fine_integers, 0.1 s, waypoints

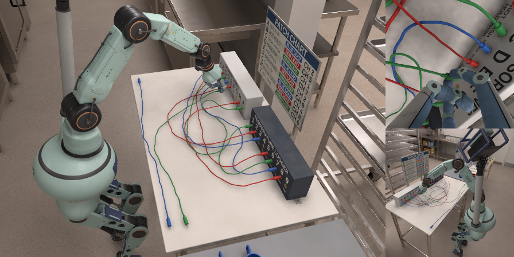R 568 178 72, 42 2 -91, 91 3 42, 17, tips 0 28 100, 11 2 143, -11 2 143. Base. Camera 131 -1050 1037, 18 71 -68, 97 -24 0
56839,17819,7205,19535,20204,4567,1726,0,2826,10038,1062,217,14326,-1062,188,14291,0,0,0

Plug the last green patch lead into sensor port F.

58022,17745,6419,19771,19925,4498,1480,0,2817,10045,-885,63,13232,911,111,13170,41,2,-6
